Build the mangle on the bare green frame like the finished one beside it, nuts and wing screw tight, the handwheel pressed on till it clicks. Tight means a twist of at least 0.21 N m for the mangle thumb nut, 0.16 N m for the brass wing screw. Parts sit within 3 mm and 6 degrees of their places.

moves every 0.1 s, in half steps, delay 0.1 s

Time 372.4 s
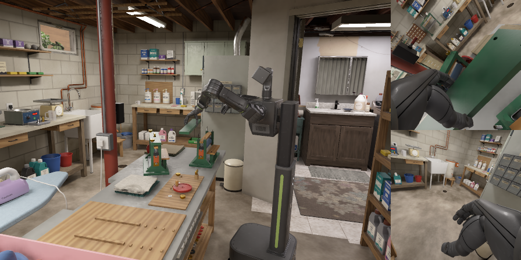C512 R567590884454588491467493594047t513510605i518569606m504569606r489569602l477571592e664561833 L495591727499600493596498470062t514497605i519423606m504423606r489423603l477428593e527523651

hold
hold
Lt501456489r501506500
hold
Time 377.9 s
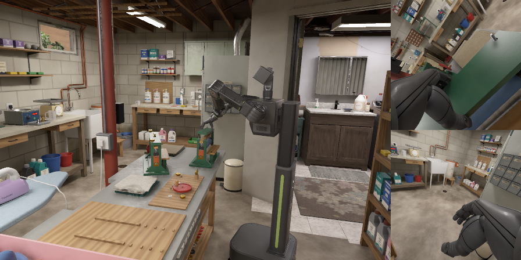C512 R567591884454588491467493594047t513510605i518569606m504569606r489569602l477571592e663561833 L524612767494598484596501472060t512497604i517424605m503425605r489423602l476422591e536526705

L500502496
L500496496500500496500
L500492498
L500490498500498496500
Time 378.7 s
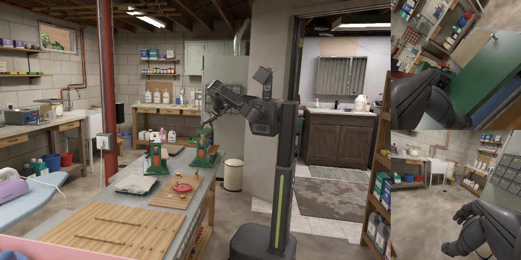C512 R567591885454588491467493594047t513510605i518569606m504569606r489569602l477571592e664561833 L524612766498598483596497472060t513497604i517424605m503425605r489423602l477423591e535526704

hold
hold
L500492498
hold
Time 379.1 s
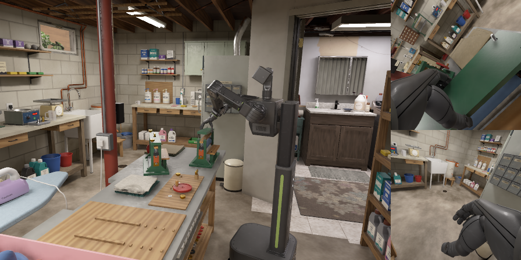C512 R567591885454588491467493594047t513510605i518569606m504569606r489569602l477571592e664561833 L524611766500598483596495472060t513497604i517424605m503425605r489423602l477423591e534526703

hold
L498492498502500498500
L498494498t501454489r501506500l500502501
L498494498504500496500
hold
L496496498504500496500
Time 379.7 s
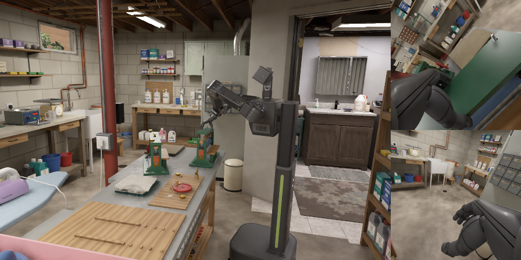C512 R567591885454588491467493594047t513510605i518569606m504569606r489569602l477571592e664561833 L524611766501599483596494471060t513497604i517424605m503425605r490423602l477423591e534526703

hold
L496496498502502498500
hold
hold
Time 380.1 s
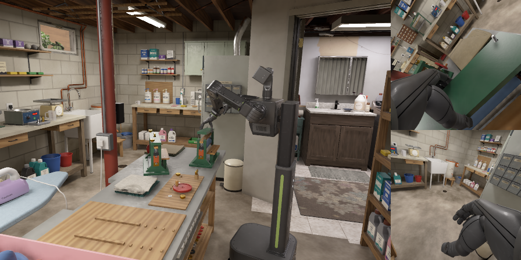C512 R567591884454588491467493594047t513510605i518569606m504569606r489569602l477571592e664561833 L524611767502599485596494471060t513497604i517424605m503426605r490423602l477423591e533527702

hold
L498496498500498498500
L500496498
L502496498502498498500
L502494496504498498500
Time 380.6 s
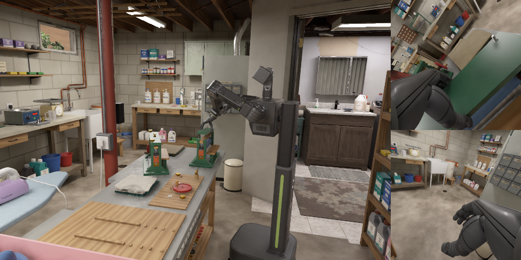C512 R567591885454588491467493594047t513510605i518569606m504569606r489569602l477571592e663561833 L524612767502599485596494471060t513497604i517424605m503426605r490423602l477423591e533527702

L502492496504498498500
L502490496506498497500
L502490496508498497500
L502488496t500454489m501512498r500506500l500502501
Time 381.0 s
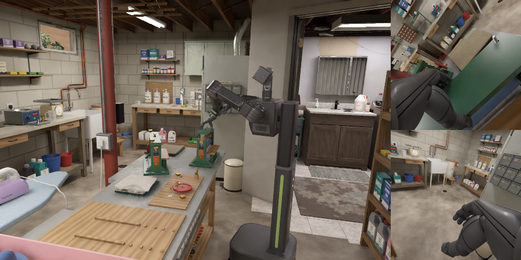C512 R567591885454588491467493594047t513510605i518569606m504569606r489569602l477571592e664561833 L524611767503599487596494472060t513497604i517424605m503426605r490423602l477422591e533526701

L502488496506500499500e491506489
hold
hold
hold
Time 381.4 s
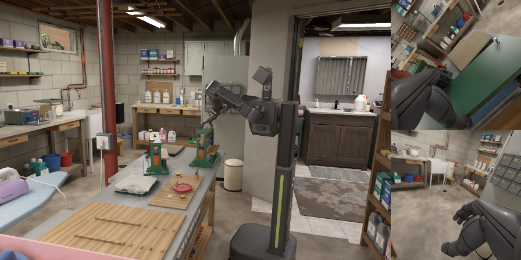C512 R567591885454588491467493594047t513510605i518569606m504569606r489569602l477571592e664561833 L524611767504599489596493472060t513497604i517424605m503425605r490423602l477422591e532527700

hold
L502492496
L502494496500500500500
L502496496
L502498496498500502500
hold
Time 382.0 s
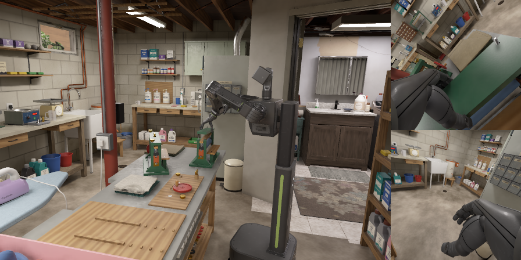C512 R567591885454588491467493594047t513510605i518569606m504569606r489569602l477571592e664561833 L524611767504599489596493472060t513497604i517424605m503425605r490423602l477422591e531527700

hold
hold
L502500496t500465494i500518499m501509498r500505500l499502501
Lt499488500i500506501m500503500r500502500l500501500
Lt500501500i500499500m500499500r500499500l500499500
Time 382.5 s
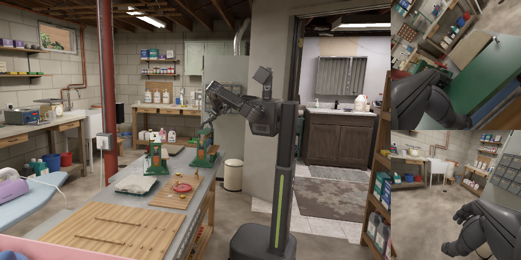C512 R567591885454588491467493594047t513510605i518569606m504569606r489569602l477571592e664561833 L524611766503599488596494472060t513497604i517423605m503425605r490423602l477422591e532527700

L502500496502500498500t500501500i500499500m500499500r500499500
Lt500501500i500499500m500498500r500498500l500498499
Lt500501500i500498500m500498500r500497500l500497499
Lt500506500i500495500m500495500r500494500l500496498
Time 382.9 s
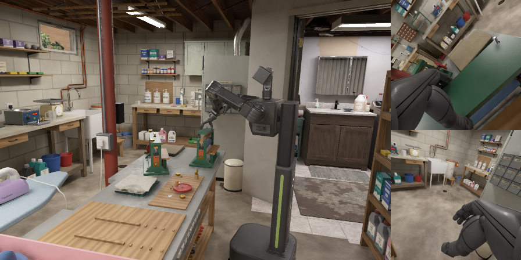C512 R567591884454588491467493594047t513510605i518569606m504569606r489569602l477571592e664561833 L524611766503599489596494472066t513500604i517421605m503423605r489421602l478421590e532527700

Lt500510499i500490499m500490500r500493500l499491496
Lt500509499m500490500r500493500l498492496
Li501496499r500494500l498492495
Li501501501r500497500l499497498
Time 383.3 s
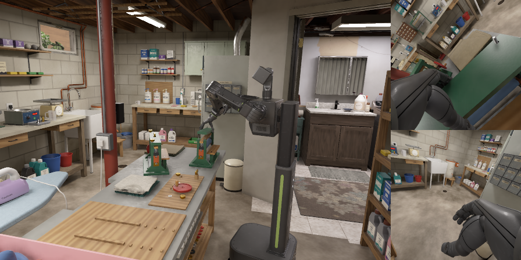C512 R567591885454588491467493594047t513510605i518569606m504569606r489569602l477571592e664561833 L525612766504599489596493472081t512510603i517410604m503412606r489413602l477413586e531528700

Ll499500500
L500498498t500499500
Ll500499500
hold
hold
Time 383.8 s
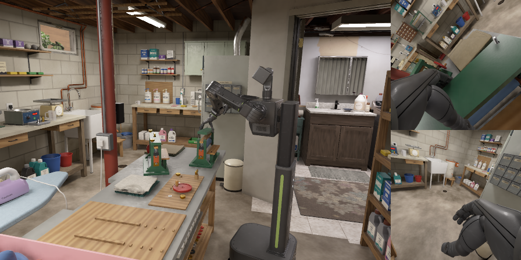C512 R567591885454588491467493594047t513510605i518569606m504569606r489569602l477571592e664561833 L525612767504599489596493472081t512509603i518412605m503411605r489410602l476413587e531528700

R491488471502492498500t500497500i500503500m500503500r500503500l500503500 L500480496500500502500
R480480444504484496500t500492500i500508500m500508500r500509500l500508498 L501462490502500504500
R468470410509476493500t500486500i500513500m500513500r500513500l500511496 L497446474501498506500
R458466385509470491500t500484499i500513500m500516500r500513500l500511495 L491440449501498508500
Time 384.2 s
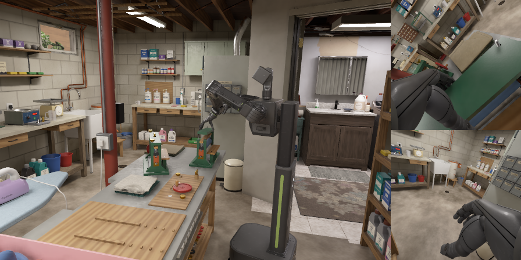C512 R565589880456589490462492592057t513505605i518575606m504574606r489575602l477576591e664561833 L524608766502599489596495472081t512509603i518412605m503411605r489410602l477413586e532526699

R452466368511464491500i500510499r500509500l499508496 L483446418503496510500e500452430
R449470360511462491500t500494499i500506499m500507499r500507500l500504498 L477458393503496512500e498454411
R447474357511462491500 L475470383503496512500e496460403
R445480355511460489500 L476476385501496510500
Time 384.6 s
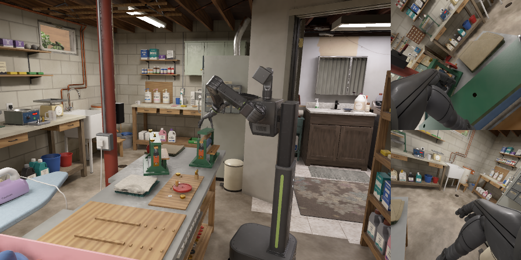C512 R558585859462592488445489583081t512491604i518587605m504588605r489588602l477586587e662560834 L521600753497600491597501474081t512509603i518412605m503411605r489411602l477413586e532519689

R445488355511460489500l500501500 L481480401501498508500
R445496355511460489500 L484486422499498506500
R445502355511460489500e431492509 L491490449500498504500
R445510355511460489500e419488505
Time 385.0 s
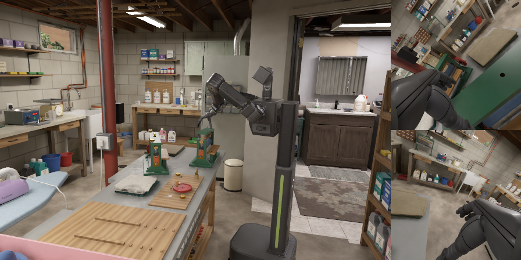C512 R549583836471595487428487568081t512491604i518588605m504589605r489589602l477587586e654560835 L518597739492599492597506475081t512509603i518412605m503411605r489410602l477413586e531515673

R447520355511460489500 L499498488
R447530357511460489500
R449540360511462489500
R450550366511462489500
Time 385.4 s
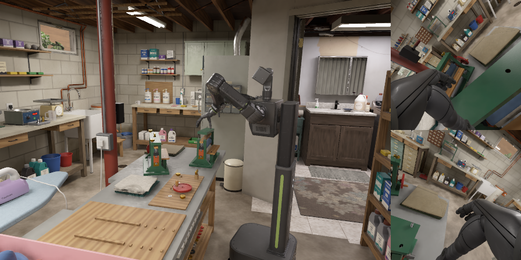C512 R540587814480597488414489550081t512491604i518588605m504589605r489589602l477586587e641559836 L517597737492599491597506476081t512509603i518412605m503411605r489411602l477413586e531515670

R453558376509464489500
R458560389507468491500
R468556410507472493500
R475548431505478494500
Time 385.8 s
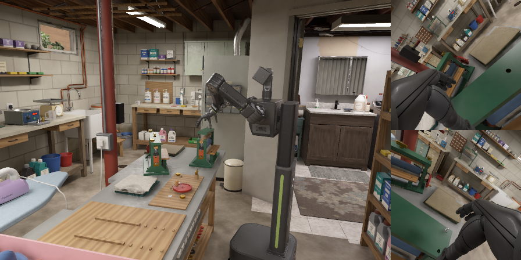C512 R533596794488599490406492532081t512491604i518588605m504589605r489589602l477586587e625561834 L517597736492599491597506476081t512509603i518412605m503411605r489411602l477413586e531515670

R487532456
hold
hold
hold
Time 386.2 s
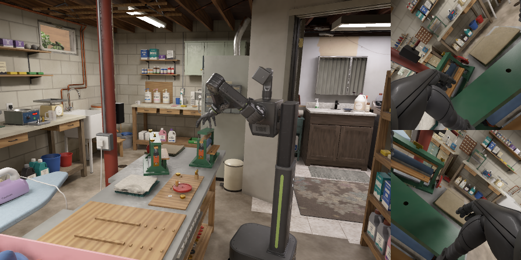C512 R530601787491599491403493524081t512491604i518588605m504589605r489589602l477586587e618563832 L517597736492599491597506476081t512509603i518412605m503411605r489411602l477413586e531515670

hold
hold
hold
R500500498
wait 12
R498522498e496504498 L502520498500500502500t500501500i500499500e494504515
R496546498 L502540498e487514527
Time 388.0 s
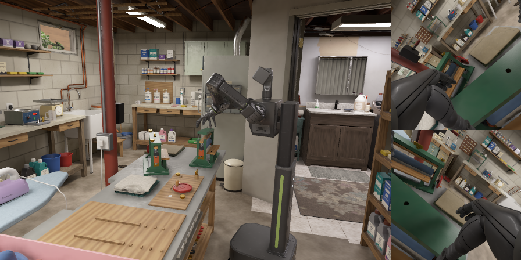C512 R530602787491599491403493524081t512491604i518588605m504589605r489589602l477586587e617563832 L517597736492599491597506476081t512509603i518412605m503411605r489411602l477413586e531515670

R498558500 L500550498e485520531
R498552500 L500546500
R502534498 L502530498
R502516496 L502514498
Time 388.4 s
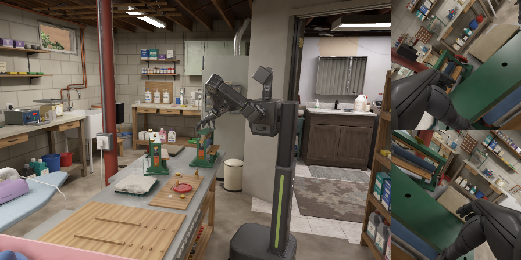C512 R529609787491599491403494524081t512491604i518588605m504589605r489589602l477586587e617566832 L517604736491599491597507476081t512510603i518411604m503411605r489411602l477413586e529517674

hold
hold
hold
hold
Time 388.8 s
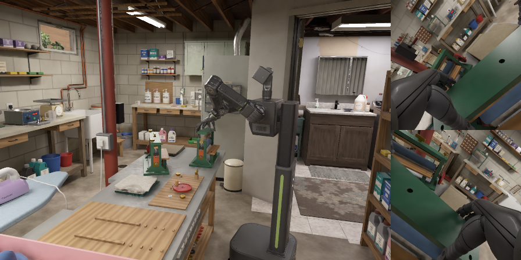C512 R529612787491599491403493524081t512491604i518588605m504589605r489589602l477586587e617567831 L517606736491599491597507476081t512510603i518411604m503411605r489411602l477413586e529518675

hold
hold
L502500500
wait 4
Rt500504501i500494501m500495500r500496500l500496502 Lt500491501i500505501m500504500r500505500l500503502
hold
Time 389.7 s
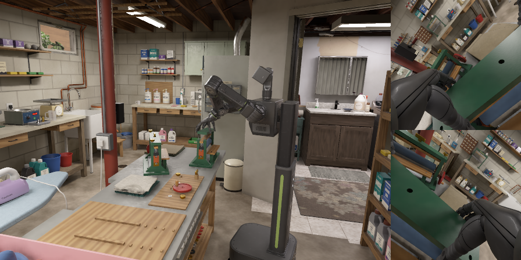C512 R529612787491599491403493524081t512491604i518588605m504589605r489589602l477586587e617567831 L517606737491599491597507476081t512510603i518411604m503411605r489411602l477413586e529519675

Rt500505500i500494500m500495500r500496500l500496502 Lt500492501i500506501m500504500r500505500l500502501
Rt500505500i500496500m500494500r500496500l500495502 Lt500495500i500505500m500505500r500505500l500503502
Rt500505500i500496500r500496500l499495502 Lt500495500i500504500r500505500l500504502
Rt500505500i500495500m500495500r500496500l499495502 Lt500498500i500504500m500505500r500505500l500504502
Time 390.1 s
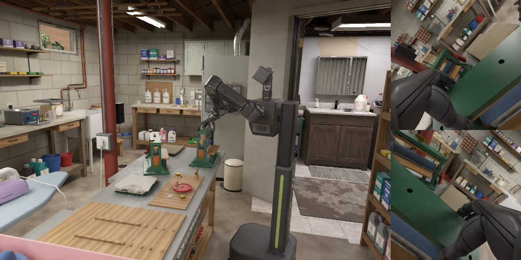C512 R529612787491599491403493524072t513497604i518580605m504582605r489584602l477579590e617567831 L517606737491599491597507476071t512501605i518419606m503416605r489417602l477417588e529519675

Rt500505500m500495500r500496500l499500500 Lt500501500i500504500m500505500r500505500
Rt500503500i500501500m500495500r500496500 Li500504500m500505500r500505500l500504502
Ri500499500m499500500r500494500l500499500 Li500499500m500505500r500505500l500504502
Rt500514500i500493500m500498500r500494500 Lm500501500r500499500l500504501
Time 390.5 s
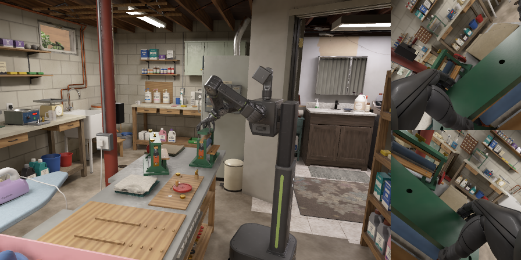C512 R529612787491599491403493524066t513500604i518578605m504578605r489579602l477576591e617567831 L517606737491599491597507476067t513501604i518422605m503422605r489422602l477421590e529519675

Rt501526499i500486500m500494500r500498500 Lt500486501i500505500m500502500r500501500l500503501
Rt502534497i500483500m500491500r500497500l499499500 Lt501474499i499513500m500505499r500503500
R502498498500500500500r500496500 Lt502466497i499517500m500509499r500504500
Rt502534495i499483499m500490499 Lr500505500
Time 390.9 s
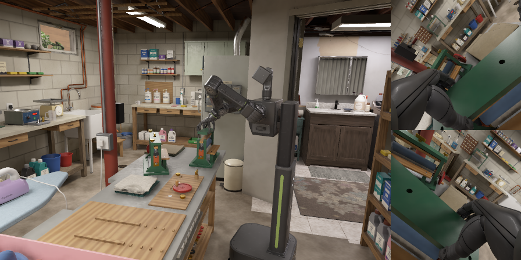C512 R529611787491599491403493524063t513502605i518577605m504577605r489577602l477575592e617567831 L517606737491599491597507476063t513499605i518424605m503423605r489423602l477426592e529519675

Ri499482499 Lt502468496i500517499m500510499l499501500
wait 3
R502496498500500496500 L500496498500500496500
R500494498499500492500 L500494498501500492500
R500490498499500490500 L498492498499498490500
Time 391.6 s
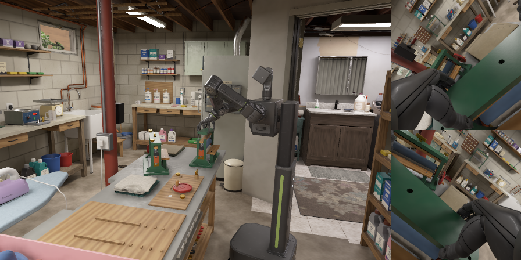C512 R529611787492599491403494523062t513502605i517576605m503577605r489577602l477575592e617567831 L517606737492599491597506475062t513499605i518424605m503423605r489423602l477427592e529519675

R500488498499502488500 L498492498499498488500
R500486498501502490500 L498492498501498490500
R500484498501502492500 L498492496503500492500
R500482496502502496500 L498492496505500494500
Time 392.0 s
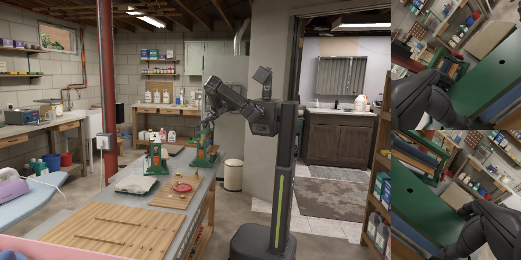C512 R529611787498600491403500524062t513502605i517576605m503577605r489577602l477574592e615565831 L517605737497599490597500476062t513499605i518424605m503423605r489423602l477427592e528519673

R500478496504502498500
R500476496 L500494496506500499500
R502476496504502500500 L501494494
hold
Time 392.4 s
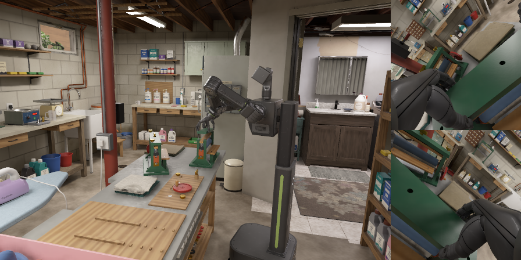C512 R529610787500600492403502524062t513502605i517576605m503577605r489577602l477572592e613564830 L516605737500600492597498475062t513499605i518424605m503424605r489423602l478427592e528519671

Lt500468496m501509499r500505500l499499500
R502484496502500500500
hold
hold
hold
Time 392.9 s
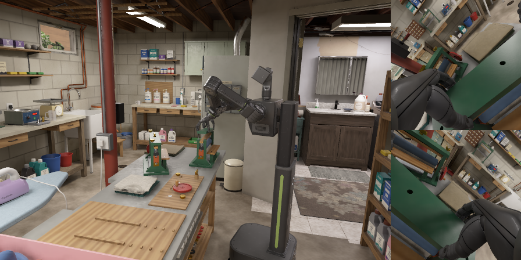C512 R529609787500600493403502524062t513502605i517576605m503577605r489577602l477573592e613564830 L516605737501600493597498475062t513499605i518424605m504424605r489424602l477425592e528519670

L502498496
R502490498 L502500496
L502502496
R502492498 L502502496
R502500498 L502502498
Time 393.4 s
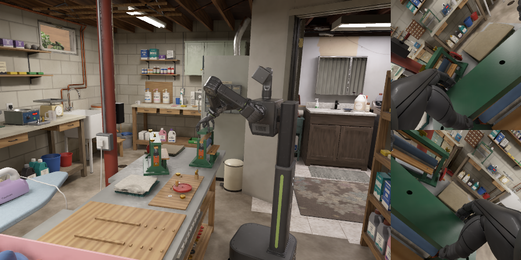C512 R529608787499600494403501524062t513502605i517576605m503577605r489577602l477573592e613564830 L516605737500600493597498475062t513499605i518424605m504423605r489423602l477425592e528520670

R502506498 L500504498
hold
L502500498
hold
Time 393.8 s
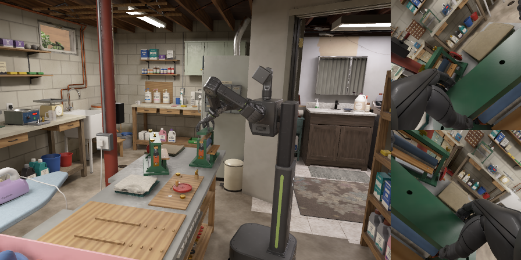C512 R529609787500600494403501524062t513502605i517576605m503577605r489577602l477573592e613564830 L516606737500600494597498475062t513499605i518424605m504423605r489423602l477425592e527520670

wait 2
R502498498502500500500 L502502496504500500500
R504498496506500501500 L502508496506500503500
R504500496508502501500 L503512494508500503500
R504500496508502503500 L503514494508500503500
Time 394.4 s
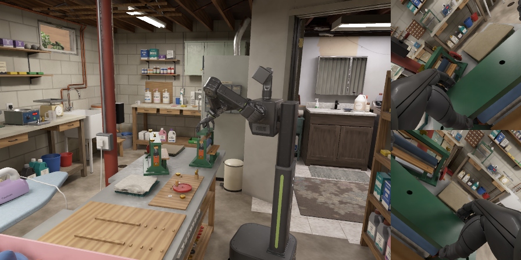C512 R529609787500600495403501524062t513502605i517576605m503577605r489577602l477573592e613564830 L516607737500600495597499475062t513499605i518424605m504423605r489423602l477425592e527521670

R502502496508500501500 L503514494508500501500
R502502496506500501500 L502514496508500501500
R502502496506500499500 L502514496
R502502498 L502512496504500500500
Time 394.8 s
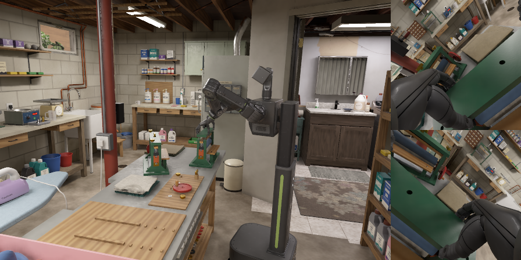C512 R529610787499600499403499525062t513502605i517576605m504577605r489577602l477573592e612564830 L516610736499600499597500475062t513499605i518424605m504423605r489423602l477425592e525523669

R502502498 Le490516495
L502502498
L502498498t499468496m499510499r501506500
hold
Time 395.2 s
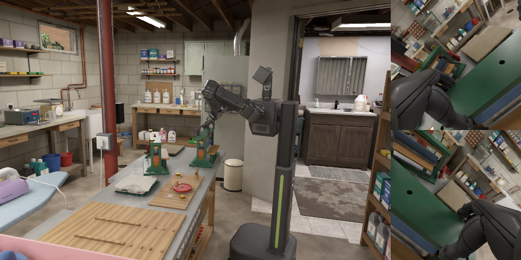C512 R529611787499600501403499524062t513502605i517576605m503577605r489577602l477573592e611564829 L516611736499600501597501475062t513499605i518424605m504423605r489423602l477425592e524525668

hold
R502500498 L502500498502500500500
R502504498 L502504498
R502506498 L502508498
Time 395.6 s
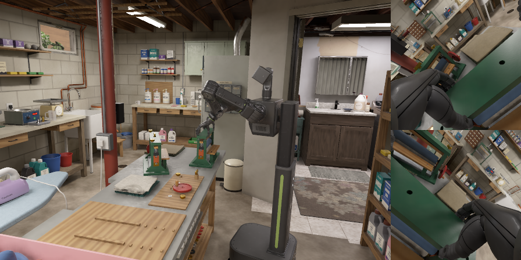C512 R529611787499600501403499524062t513502605i517576605m503577605r489577602l477573592e611564829 L516612736500600501597501475062t512499605i518424605m503423605r490423602l477425592e524526668

R502508498 L502508498
R502508498 L502508498
L502506498
hold
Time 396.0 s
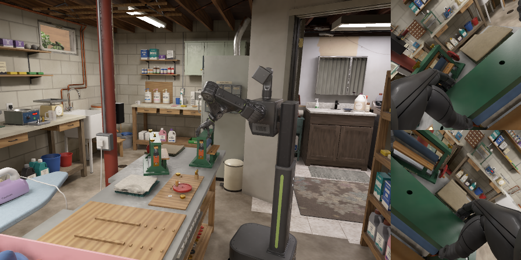C512 R529613787499600501403499525062t513502605i517576605m503577605r489577602l477573592e611565829 L516614736500600502597501475062t512498605i518424605m503423605r490423602l477425592e523527668

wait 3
R502496498
hold
hold
Rt501533495
R502500498500500500500t500529497i500485500m500492500 L502500498t500473498i500514500m500508500r501505500
Rt500512500i500494500m500497500r500498500l500501500 Lt500489500i500506500m500503500r500502500
Rt500499500i500501500m500501500r500501500 Lt500501500i500499500m500499500r500499500
Rt500499500i500501500m500501500r500501500 L502500498t500501500i500499500m500499500r500499500l500499500
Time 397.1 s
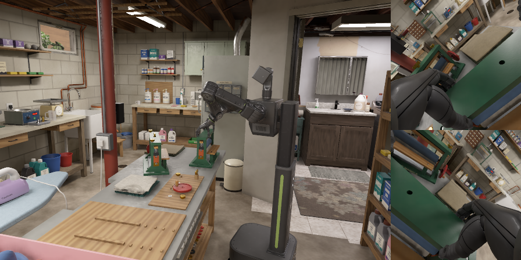C512 R529613787499600501403499524063t513502605i517577605m503577605r489577602l477573592e611565829 L516614736499600502597501475063t512499605i518424605m503423605r490423602l477425592e523527669

Rt500498500i500501500m500501500r500502500l500502499 Lt500501500i500498500m500498500r500498500l500498499
Rt500499500i500502500m500502500r500502500l500502499 Lt500501500i500498500m500498500r500497500l500497499
Rt500496500i500504500m500504500r500505500l500505498 Lt500504500i500495500m500496500r500495500l500495498
Rt500493500i500507500m500507500r500507500l500508497 Lt500506500i500493500m500493500r500493500l500492497
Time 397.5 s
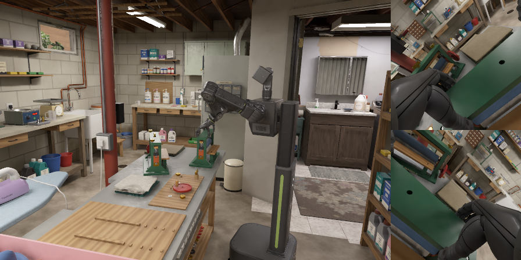C512 R529613787499600501403499524068t513499604i517579605m503579605r489580602l477575592e611565829 L516614736499600502597501475068t512502604i518421605m503421605r489421602l477425592e523528669

Rt500495500m500505500l500507497 Ll500492497
Rl499506497 Lt500502500l499493497
hold
Rl500502499
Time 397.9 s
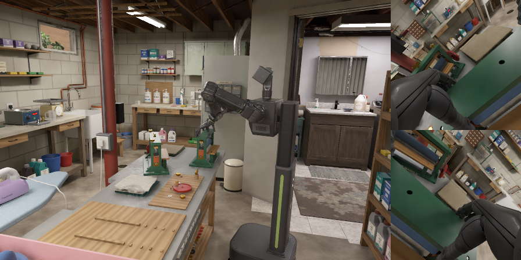C512 R529613787499600501403499525081t513493604i517586605m503585605r489586602l477583588e611565829 L516614736499600502597501475081t512508604i518414605m503414605r489414602l477417588e523528669

Rl500500501
hold
Rl500501500
Rl500501499
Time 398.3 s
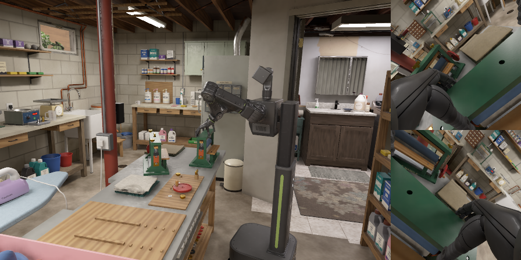C512 R529613787499600501403499525080t513493604i517586605m503585605r489586602l477584588e611565829 L516614736499600502597501475080t512507604i518414605m503414605r489414602l476415587e523528669

hold
L502492498
L502476498
L502454498
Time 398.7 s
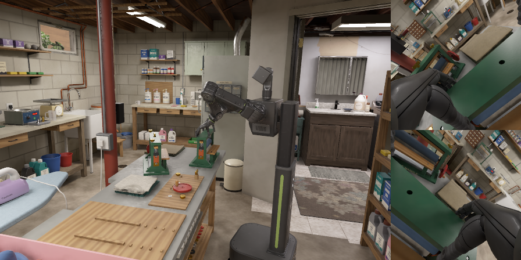C512 R529613787499600501403499525080t513493604i517586605m503585605r489586602l477585587e611565829 L516614736499600502597501475080t512507604i518414605m503414605r489414602l476415587e523527669

L502432498
L502426498e523460476
L502446498
hold
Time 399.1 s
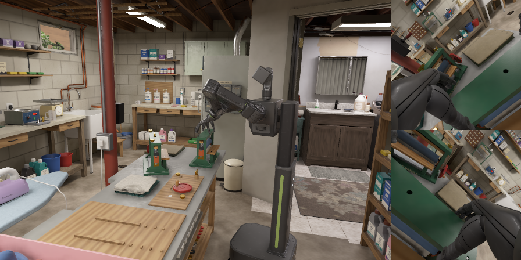C512 R529613787499600501403499525080t513493604i517586605m503585605r489586602l477585587e611565829 L516605736499600502597501475080t512507604i518414605m503414605r489414602l476415587e525523665

hold
L502496500
hold
hold
